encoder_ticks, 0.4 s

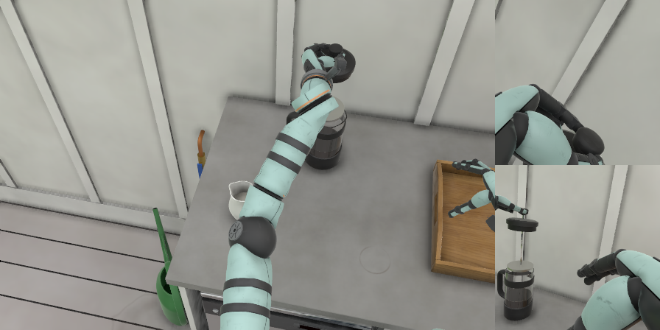R joints -37 145 59 106 -110 18 -83, 547 -85 302, 25 67 -70, 95 -2 31, 81, tips 13 -10 103, 18 89 104, 3 90 105. L joints 94 32 -26 45 32 -57 128, 820 195 373, 82 -53 -23, -54 -84 0, 16, tips 12 -18 105, 12 -56 105, 6 -37 55. Torso joints 232. Camera -116 155 1160, 59 16 -79, 22 -97 -3
1631,3702,2724,3256,796,2256,1108,81,13,-10,103,18,89,104,3,90,105,3112,2409,1753,2564,2415,1404,3504,16,12,-18,105,12,-56,105,6,-37,55,232

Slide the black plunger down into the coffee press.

1631,3701,2725,3256,795,2256,1109,81,13,-10,103,18,89,104,3,90,105,3107,2413,1756,2577,2416,1396,3508,1,14,-25,103,13,-49,103,5,-37,55,232
